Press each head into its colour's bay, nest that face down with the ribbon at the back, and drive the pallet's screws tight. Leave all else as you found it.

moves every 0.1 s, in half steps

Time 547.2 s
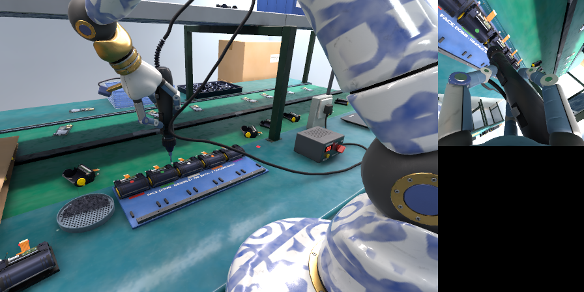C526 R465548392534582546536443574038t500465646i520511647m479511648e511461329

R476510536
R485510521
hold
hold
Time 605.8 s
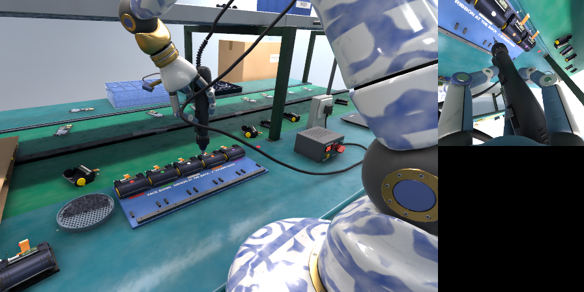C526 R487547397548585522554452569037t500468646i520511648m478509649e516462336

R459504567
R466508555502500500500
R476510536
R485510519
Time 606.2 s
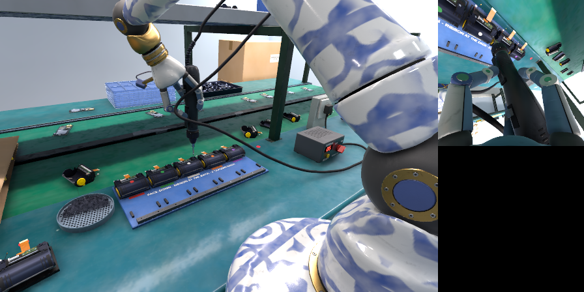C526 R480548408548585522555452568037t500468646i520511648m478510649e509472344

R493504509
hold
hold
hold
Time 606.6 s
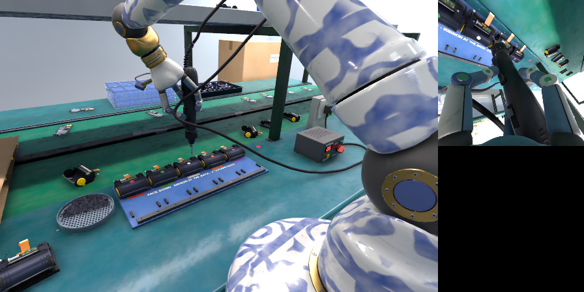C526 R479550410548585523555451568037t500468646i520511648m478509649e508473344

hold
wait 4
R498500498
R498502498
R498502500
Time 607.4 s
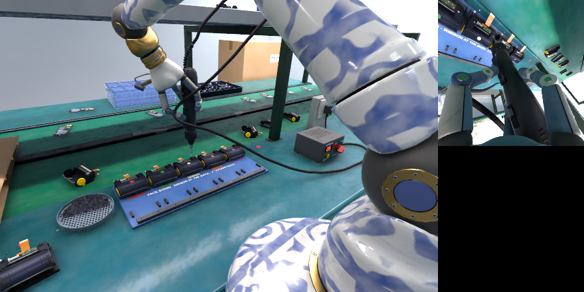C526 R478550409547585523555451568037t500468646i520511648m478509649e508473344

R500500500
R500504498
R500508498
hold
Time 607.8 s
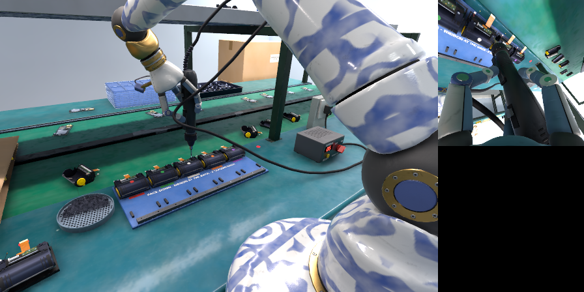C526 R478552409547585523555451568037t500468646i520511648m478509649e508474345

R500500500
hold
hold
R500504500t500517494i474485484m528487484
